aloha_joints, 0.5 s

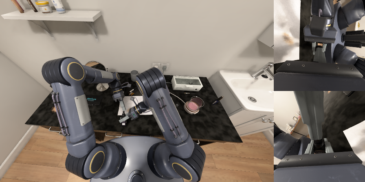R joints -44 65 -34 117 89 80 62, 286 109 77, -37 85 -38, 71 0 -71, 32. L joints -12 43 -8 97 12 84 104, 341 90 133, -67 -31 -67, -71 0 71, 0. Torso joints 443. Head 0 52. Camera 48 1 710, 62 0 -79, 0 -100 0
[-0.217, 0.746, -0.138, 1.688, 0.205, 1.457, 1.811, 0.00, -0.765, 1.140, -0.585, 2.033, 1.555, 1.396, 1.081, 0.29, 0.443, 0.000, 0.906]

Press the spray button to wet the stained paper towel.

[-0.215, 0.750, -0.141, 1.720, 0.206, 1.422, 1.801, 0.00, -0.765, 1.140, -0.584, 2.034, 1.556, 1.396, 1.080, 0.00, 0.443, 0.000, 0.906]
